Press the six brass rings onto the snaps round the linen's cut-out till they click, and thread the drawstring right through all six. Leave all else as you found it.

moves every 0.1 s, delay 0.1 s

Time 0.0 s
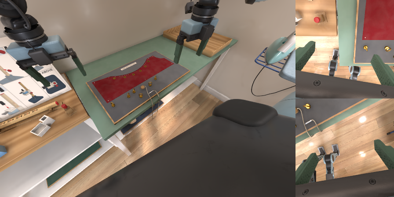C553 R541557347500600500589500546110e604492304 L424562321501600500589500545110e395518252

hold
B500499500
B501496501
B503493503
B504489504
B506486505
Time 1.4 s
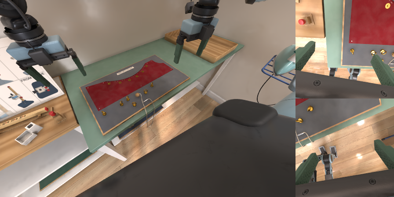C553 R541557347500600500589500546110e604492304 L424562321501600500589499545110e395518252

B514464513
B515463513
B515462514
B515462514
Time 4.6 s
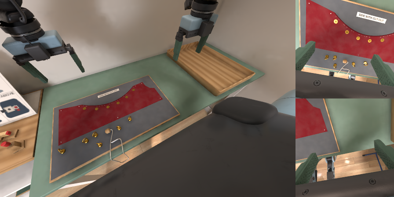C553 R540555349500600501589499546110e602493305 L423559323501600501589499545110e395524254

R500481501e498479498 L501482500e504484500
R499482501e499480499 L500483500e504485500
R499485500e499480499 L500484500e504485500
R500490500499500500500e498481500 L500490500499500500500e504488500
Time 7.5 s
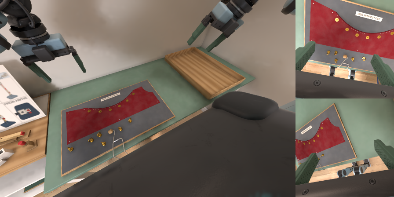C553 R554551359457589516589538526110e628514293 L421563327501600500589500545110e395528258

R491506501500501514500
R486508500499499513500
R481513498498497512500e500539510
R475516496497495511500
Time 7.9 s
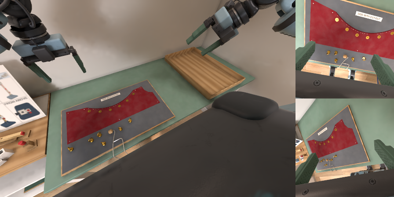C553 R549554359440578517579555525110e631529293 L421563327501600500589500545110e395528258

R467519493496492510500e488541519
R462522490495490507500e482540523
R455523486495488505500e477537525
R450522482495486504500e472531527
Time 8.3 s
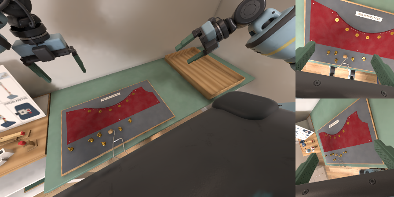C553 R535562356428569505567568529110e627547301 L421563327500600500589500545110e395528258

R447519478496484502500e468525528
R445516473498483500500e462519530
R445513470500482499500e460513529
R447511466502481498500e458507528
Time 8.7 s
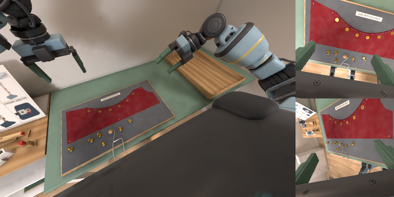C553 R512570347427567484557572540110e612558314 L421563327500600500589500545110e395528258

R449509464503481496500e455501527
R453507463505481495500e454495525
R458506462506481494500e454490522
R463507463508482493500e455485519
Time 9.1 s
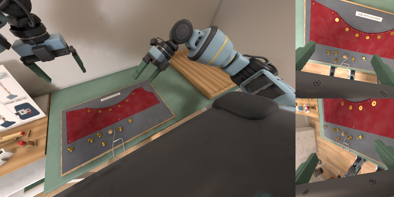C553 R490574331439572467546566559110e593559326 L421563327500600500589500545110e395528258

R468507465509482492500e454480517
R474508467510483491500e457479513
R479508470511485491500e459477509
R484508474512486491500e461475506
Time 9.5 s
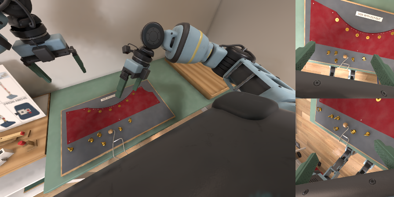C553 R475578316458583463535552578110e574551333 L421563327501600500589500545110e395528258

R488510478512487491500e465475504
R491510481512488491500e468475502
R494509486512489492500e470475499
R496508490511490492500e472477497
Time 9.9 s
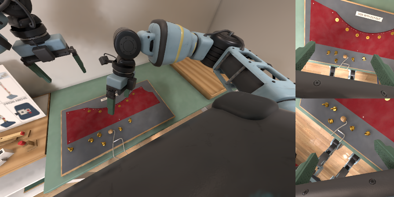C553 R469582305477594473524532592110e558540335 L421563327501600500589500545110e395528258

R498507492511491493500e476478496
R499508495510493493500e478478495
R500506498509494494500e482482495
R501505499508495495500e485485495
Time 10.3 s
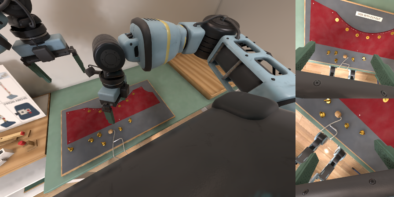C553 R468586302491599487514514598110e547530334 L421563327501600500589500545110e395528258

R501504499507496496500e487486495
R501503500506497496500e490489496
R501502501504498497500
R500501501503499498500
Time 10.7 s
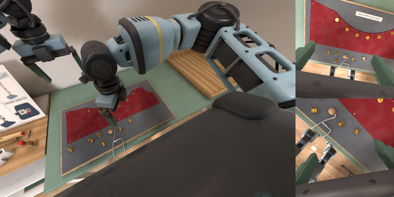C553 R469587302499600498508503600110e542525332 L421563327501600500589500545110e395528258

hold
hold
hold
hold
L501500501500499499500
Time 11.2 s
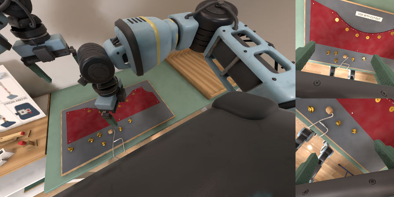C553 R469588302500600500507500600110e540524331 L421563327501600500589500545110e395528258

L503501501501498497500
L506502501502497496500
L509502501502495495500e497501498
L512502502502493492500e496498496
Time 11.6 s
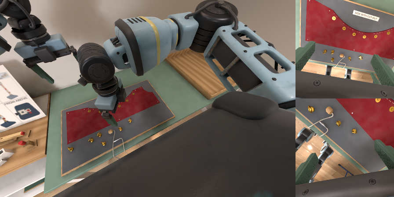C553 R469588302500600500507500600110e540524331 L423564328505600502587495549110e395529258

L514502502502492490500e495500496
L516501502502491489500e494500494
L518502502502488487500e493501494
R500499500 L521498503502486484500e492501493
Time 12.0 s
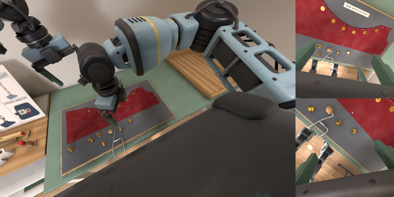C553 R469588302500600500507500600110e540524331 L429564329519598506578481559110e393528256

L523499502500485482500e492503493
L524496502499483480500e491503492
R500499500 L525492502497481478500e490501489
L526491501495479476500e490502490
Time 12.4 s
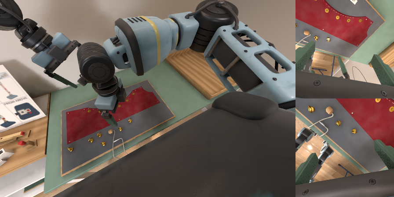C553 R469588302500600500507500600110e540524331 L439563330543589513553463576110e389529253

L525486501493478474500e490502490
L523483501490476472500e489505489
L521480503487475470500e489505488
L517478504484474468500e489503487
